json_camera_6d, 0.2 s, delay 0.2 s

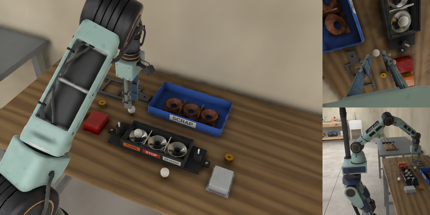R -106 -30 1083, -5 73 69, -39 62 -68, 37. Base. Camera 1660, 4 -73 -68
{"arm": {"position": [-0.106, -0.030, 1.083], "rotation": [0.921, 0.301, -0.249, -0.387, 0.619, -0.683], "gripper": 0.037}, "base": [0.000, 0.000, 0.000]}

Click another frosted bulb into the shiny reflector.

{"arm": {"position": [-0.106, -0.013, 1.098], "rotation": [0.921, 0.302, -0.248, -0.387, 0.620, -0.683], "gripper": 0.037}, "base": [0.000, 0.000, 0.000]}
